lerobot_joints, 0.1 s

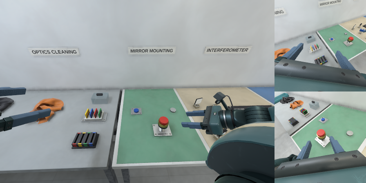R joints 29 129 -79 138 -130 -20 25, 296 -363 164, 72 42 -56, 50 -87 -1, 62. L joints 41 38 -9 134 -109 86 -5, 435 135 336, 59 -65 -48, -80 -55 -24, 110. Torso joints 437. Base. Camera 109 -37 530, 74 -34 -58, -42 -91 0
{"right_j1.pos": 29.3, "right_j2.pos": 128.7, "right_j3.pos": -78.6, "right_j4.pos": 138.4, "right_j5.pos": -130.3, "right_j6.pos": -20.3, "right_j7.pos": 25.4, "right_grip.pos": 56, "left_j1.pos": 41.1, "left_j2.pos": 38.3, "left_j3.pos": -9.0, "left_j4.pos": 133.9, "left_j5.pos": -109.2, "left_j6.pos": 85.7, "left_j7.pos": -5.2, "left_grip.pos": 100, "t1.pos": 437.1, "forward.pos": 0.0, "left.pos": 0.0, "turn_left.pos": 0.0}

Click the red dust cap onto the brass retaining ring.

{"right_j1.pos": 28.2, "right_j2.pos": 130.2, "right_j3.pos": -78.8, "right_j4.pos": 138.2, "right_j5.pos": -131.1, "right_j6.pos": -22.3, "right_j7.pos": 26.2, "right_grip.pos": 56, "left_j1.pos": 41.5, "left_j2.pos": 38.3, "left_j3.pos": -9.1, "left_j4.pos": 133.8, "left_j5.pos": -109.1, "left_j6.pos": 85.9, "left_j7.pos": -5.0, "left_grip.pos": 100, "t1.pos": 435.4, "forward.pos": 0.0, "left.pos": -0.1, "turn_left.pos": 0.0}
